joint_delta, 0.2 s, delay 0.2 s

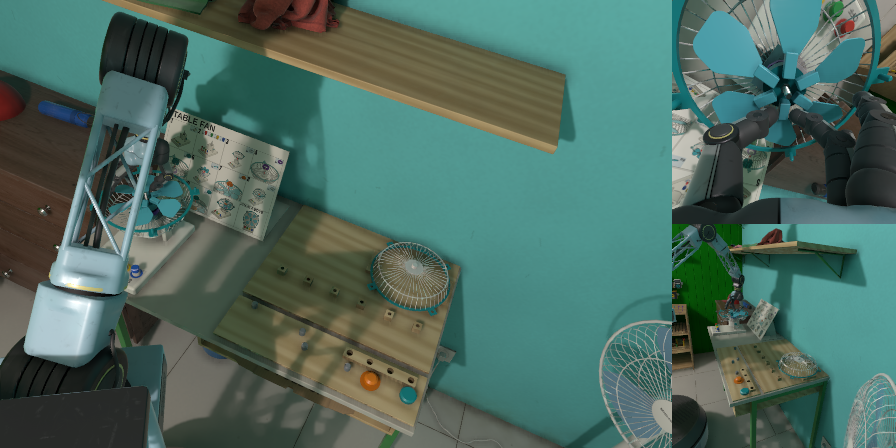R joints 23 43 25 97 -13 42 -88, 768 -23 192, 4 14 -99, -7 99 14, 14, tips 0 -20 176, 30 97 175, 0 17 177, -30 96 175. Torso joints 568. Camera -314 -244 1151, 67 -22 -71, -18 -97 14

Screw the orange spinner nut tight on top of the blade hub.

R507479509497508524497502t500499500i500519488m500501500r500519489
